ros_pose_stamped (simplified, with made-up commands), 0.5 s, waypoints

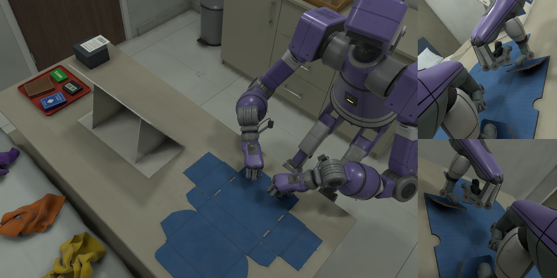R 486 -55 30, 16 21 -96, 60 76 26, 5, tips 16 19 106, 20 35 72, 6 44 75, -10 40 66. L 480 31 30, 18 -20 -96, -67 70 -27, 5, tips 16 -19 106, 20 -35 72, 6 -43 74, -10 -40 66. Base. Camera 1121 340 1121, -45 -45 -77, -73 69 3
right_pose: {position: {x: 0.4856, y: -0.0554, z: 0.0296}, orientation: {x: 0.324, y: 0.937, z: 0.127, w: 0.043}}
right_gripper: {position: 0.0051}
right_thumb: {thumb_x: 0.0161, thumb_y: 0.0192, thumb_z: 0.1063}
right_index: {index_x: 0.0199, index_y: 0.0352, index_z: 0.0723}
right_middle: {middle_x: 0.0060, middle_y: 0.0435, middle_z: 0.0745}
right_ring: {ring_x: -0.0101, ring_y: 0.0400, ring_z: 0.0663}
left_pose: {position: {x: 0.4798, y: 0.0309, z: 0.0303}, orientation: {x: -0.368, y: 0.920, z: -0.126, w: 0.047}}
left_gripper: {position: 0.0047}
left_thumb: {thumb_x: 0.0160, thumb_y: -0.0193, thumb_z: 0.1063}
left_index: {index_x: 0.0200, index_y: -0.0347, index_z: 0.0720}
left_middle: {middle_x: 0.0060, middle_y: -0.0435, middle_z: 0.0745}
left_ring: {ring_x: -0.0101, ring_y: -0.0398, ring_z: 0.0660}
base: {forward: 0.0000, left: 0.0000, turn_left: 0.000}

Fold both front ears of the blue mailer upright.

right_pose: {position: {x: 0.4881, y: -0.0468, z: 0.0096}, orientation: {x: 0.377, y: 0.911, z: 0.151, w: 0.065}}
right_gripper: {position: 0.0050}
right_thumb: {thumb_x: 0.0162, thumb_y: 0.0191, thumb_z: 0.1067}
right_index: {index_x: 0.0192, index_y: 0.0347, index_z: 0.0726}
right_middle: {middle_x: 0.0060, middle_y: 0.0434, middle_z: 0.0741}
right_ring: {ring_x: -0.0101, ring_y: 0.0400, ring_z: 0.0662}
left_pose: {position: {x: 0.4829, y: 0.0225, z: 0.0103}, orientation: {x: -0.424, y: 0.890, z: -0.153, w: 0.070}}
left_gripper: {position: 0.0046}
left_thumb: {thumb_x: 0.0162, thumb_y: -0.0191, thumb_z: 0.1067}
left_index: {index_x: 0.0200, index_y: -0.0347, index_z: 0.0719}
left_middle: {middle_x: 0.0060, middle_y: -0.0433, middle_z: 0.0741}
left_ring: {ring_x: -0.0101, ring_y: -0.0397, ring_z: 0.0660}
base: {forward: 0.0000, left: -0.0001, turn_left: 0.000}
